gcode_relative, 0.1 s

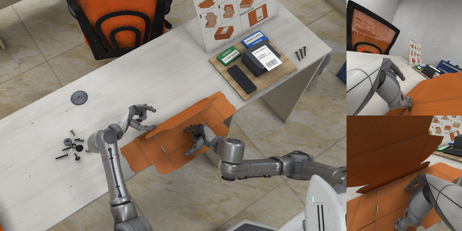R 581 46 22, 32 65 -69, 83 -54 -13, 58, tips 10 0 134, 18 103 136, 7 47 80, -11 44 71. L 714 119 77, -37 -82 -44, -87 47 -14, 31, tips 13 -18 134, 16 -83 135, 7 -47 81, -11 -44 72. Base. Camera 120 372 1302, 41 -24 -88, -52 -86 -1

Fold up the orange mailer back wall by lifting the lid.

T1 G91 G1 X0.0 Y0.0 Z0.0 A0.0 B0.0 C0.0 S57.4
T1 M100 (index) -0.3 -1.0 0.0
T2 G91 G1 X-2.3 Y0.2 Z-3.2 A1.4 B-0.8 C0.1 S34.5
